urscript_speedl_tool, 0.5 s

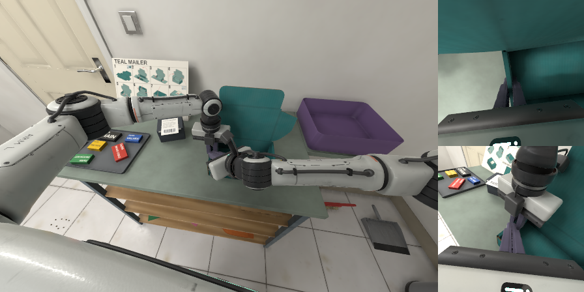R -23 423 350, -40 61 68, 86 0 51, 0. L -26 488 393, 0 100 1, 99 0 -16, 9. Base. Head 14 47. Camera 512, 0 73 68, 100 0 0

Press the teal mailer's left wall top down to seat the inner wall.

speedl(in_tool([0.029, -0.003, -0.114, -0.01, 0.00, 0.01]), a=5) # right
rq_move(245) # right
speedl(in_tool([0.003, -0.001, 0.000, 0.00, 0.00, 0.04]), a=5) # left
rq_move(242) # left
set_base([0.000, 0.000, 0.000])
set_head([0.00, 0.00])
